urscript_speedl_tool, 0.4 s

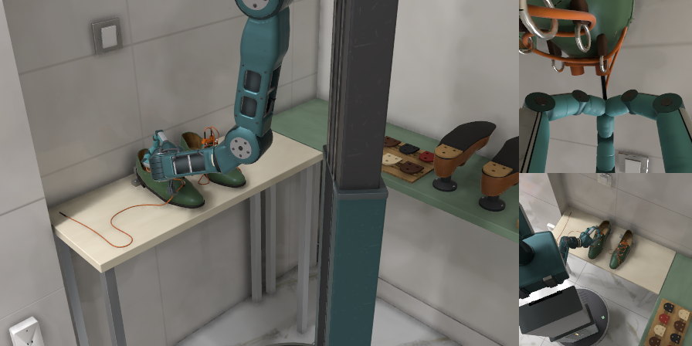R -307 788 1553, -49 8 87, -74 -57 -36, 0, tips 0 -8 138, 6 3 138, -8 4 136. Base. Camera 934, -1 49 87, 100 1 0

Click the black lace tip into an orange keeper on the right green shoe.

speedl(in_tool([0.009, -0.006, 0.001, 0.00, 0.00, 0.00]), a=5)
rq_move(255)
set_thumb([0.000, 0.000, 0.000])
set_index([0.000, 0.000, 0.000])
set_middle([0.000, 0.000, 0.000])
set_base([0.000, 0.000, 0.000])
